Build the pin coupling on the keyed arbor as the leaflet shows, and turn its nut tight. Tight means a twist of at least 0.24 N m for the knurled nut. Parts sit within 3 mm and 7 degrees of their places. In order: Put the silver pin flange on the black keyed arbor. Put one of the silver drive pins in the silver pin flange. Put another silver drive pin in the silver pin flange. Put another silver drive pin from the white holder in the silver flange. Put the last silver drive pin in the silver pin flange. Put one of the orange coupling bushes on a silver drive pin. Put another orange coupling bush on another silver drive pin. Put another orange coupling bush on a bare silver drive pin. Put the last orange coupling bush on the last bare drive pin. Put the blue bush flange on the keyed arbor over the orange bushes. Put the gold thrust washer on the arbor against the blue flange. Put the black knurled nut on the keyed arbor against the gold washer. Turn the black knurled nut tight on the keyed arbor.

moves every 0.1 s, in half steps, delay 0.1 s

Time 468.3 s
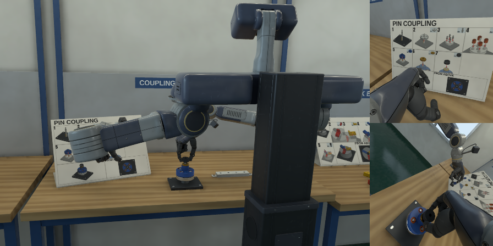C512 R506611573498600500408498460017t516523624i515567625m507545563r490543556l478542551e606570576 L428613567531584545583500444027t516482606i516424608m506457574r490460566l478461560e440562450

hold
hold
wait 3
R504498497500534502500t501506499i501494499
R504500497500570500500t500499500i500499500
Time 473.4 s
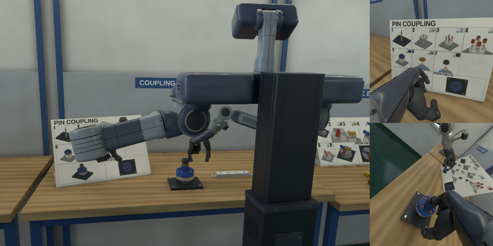C512 R521612572499600501401499485037t515509624i514578625m506543574r490540566l479539560e620583570 L429613567531584545583500444027t516482606i516424608m506457574r490460566l478461560e440562451

R454500494500478500500i501505500
R467500518500480500500i500509500
R485498539500480500500i498511500
R486500549500482502500i498509500
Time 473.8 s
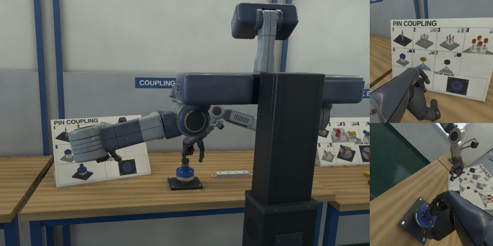C512 R514612571500600500405500467039t515509624i519582626m506543574r490540566l479539560e612581572 L428613567531584545583500444027t516482606i516424608m506457574r490460566l478461560e440562451

R490500548502484500500i497501499
R520498543502482500500i497495500
R544498529500480500500i497493500e517490505
R537498502500480500500i499489500
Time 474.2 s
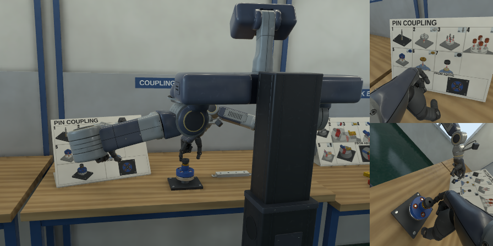C512 R514612581500600500411500454045t515509624i513595624m506544574r490540566l479539560e607578573 L428614568531584545583499444027t516482606i516424608m506457574r490460566l478461560e439562451

R524498475500478500500i503487501
R524498463500476500500i503491500
R518500462500476500500
R485500464500478498500i501504501
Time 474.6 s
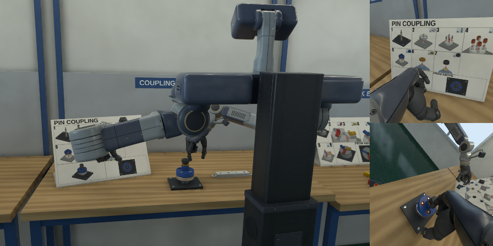C512 R519612579499600501419500442036t515509624i515578625m506543574r490540566l479539560e610578573 L429613568531584545583500444027t516482606i516424608m506457574r490460566l478461560e440562450

R461500474500478498500i501504501
R462500503500478500500i500509501
R474502525500482500500i498510500
R486500525i498507500
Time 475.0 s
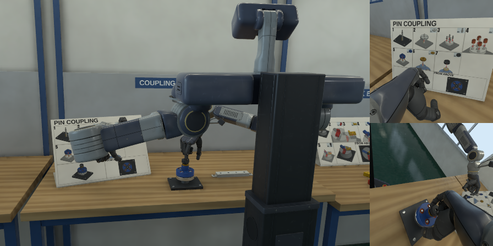C512 R513612575500600500430500429040t515509624i518585626m506544574r490540566l479539560e601576573 L428613567531584545583500444027t516482606i516424608m506457574r490460566l478461560e440562451

R499500514502500502500i496499500
Ri497494500
Ri497491500
Ri498489500
